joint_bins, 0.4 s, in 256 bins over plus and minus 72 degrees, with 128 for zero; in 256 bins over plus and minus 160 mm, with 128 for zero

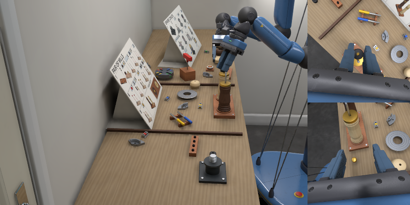R joints 8 -8 120 48 -92 117, 441 -102 982, 32 71 -63, 91 -41 0, 60. L joints -17 11 120 -15 -104 -157, 544 136 1042, 49 12 -86, 24 -97 0, 23. Torso joints 739. Base. Camera 1161 1468 1614, -21 -87 -45, -97 25 -4

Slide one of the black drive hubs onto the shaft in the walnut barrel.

162 121 133 125 113 113 198 127 128 128 128 128 128 34 128 128 128 128
